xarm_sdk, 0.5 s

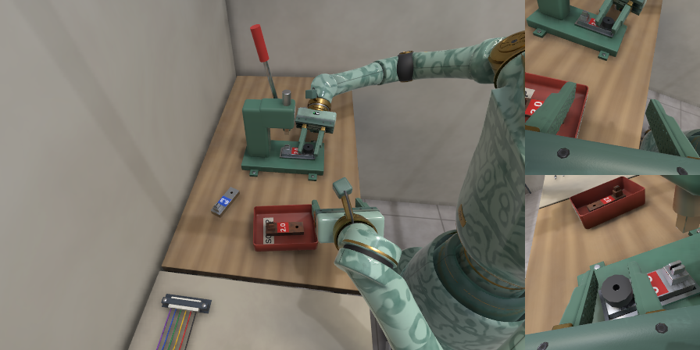R 566 -103 52, 8 90 -43, 100 -8 0, 35. L 476 137 132, 20 -82 -54, -97 -24 0, 80. Base. Camera 506 524 645, 21 -64 -74, -97 -24 -7
right.set_servo_cartesian([565.6, -102.6, 52.3, 179.5, -64.8, 85.7])
right.set_gripper_position(273)
left.set_servo_cartesian([475.8, 136.6, 132.3, 179.5, -57.1, -75.6])
left.set_gripper_position(617)
base.move(0.0, 0.0, 0.0)

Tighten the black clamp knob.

right.set_servo_cartesian([568.0, -115.9, 53.0, 180.1, -64.3, 98.0])
right.set_gripper_position(263)
left.set_servo_cartesian([474.7, 135.8, 132.9, 179.6, -57.1, -75.7])
base.move(-0.3, -0.1, -0.1)
